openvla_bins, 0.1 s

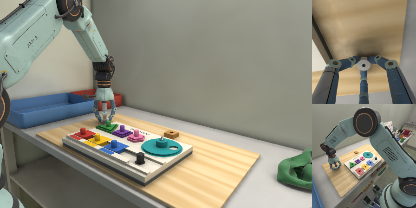R -236 69 1030, -3 97 23, -21 -24 95, 26, tips 0 -21 146, 17 11 147, -19 10 147. Base. Camera 1130, 3 -97 -24

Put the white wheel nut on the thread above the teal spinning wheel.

132 122 122 128 118 126 20 128 126 129 130 129 129 125 130 129 128 128 128
